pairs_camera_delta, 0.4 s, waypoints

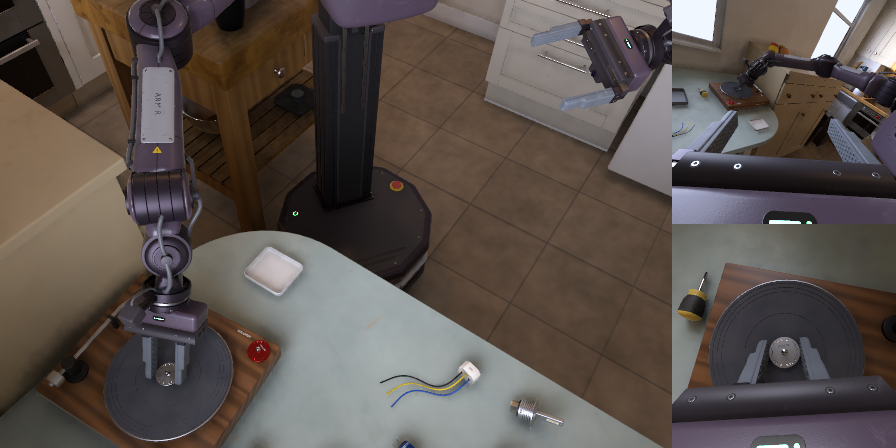R -263 228 844, -12 93 34, -98 -17 12, 37. L 332 -234 831, -97 24 -3, -24 -91 35, 110. Camera 882, 1 -62 -78

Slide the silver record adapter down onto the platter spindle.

R: position x=+0 y=+0 z=+0 rotation rx=-0.3 ry=-0.3 rz=-0.2 grip=+17 | L: position x=+0 y=+0 z=+0
